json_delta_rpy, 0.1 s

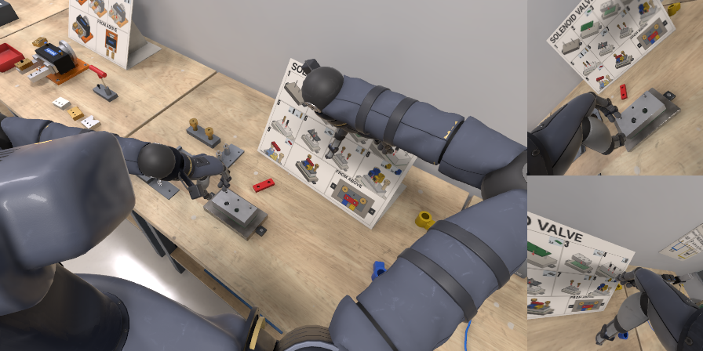R 543 -256 252, 0 0 -100, 50 -87 0, 96, tips 15 -12 123, 21 106 124, 4 106 125, -13 107 122, -28 104 102. L 466 64 96, 0 0 -100, -84 54 0, 28, tips 15 -26 124, 24 -69 126, 7 -69 126, -10 -40 66, -21 -39 59. Base. Camera 22 -191 799, 59 16 -79, 23 -97 -3

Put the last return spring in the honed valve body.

{"left": {"position": {"x": 3.4, "y": 12.6, "z": 2.7}, "rotation": {"roll": 0.0, "pitch": 0.0, "yaw": -3.9}}}
